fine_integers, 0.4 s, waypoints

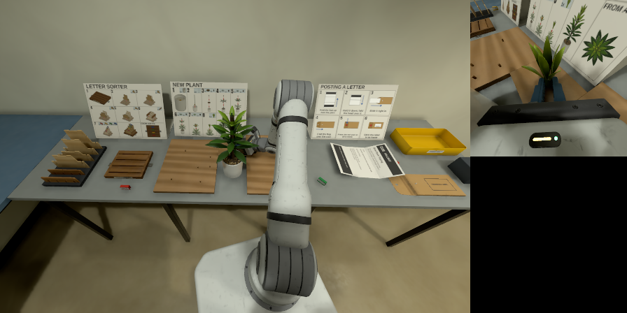R 681 -67 20, 64 61 -47, 69 -73 0, 15. Base. Camera 0 129 739, 63 -17 -75, -26 -97 0
68150,-6671,1973,-22364,-8947,-13480,1471,0,0,0

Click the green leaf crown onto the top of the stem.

69983,-8940,5131,-23315,-7436,-14197,11,10,1,-2
